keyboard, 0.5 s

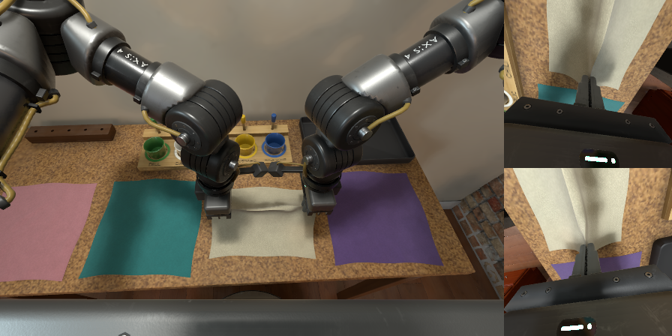R 129 524 246, 0 100 0, -5 0 100, 2. L -66 524 237, 0 100 0, 4 0 -100, 2. Base. Head 0 56. Camera 1440, 0 83 56, 100 0 0

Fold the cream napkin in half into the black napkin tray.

R> r39 w1 x1 L> r39 w1 z2
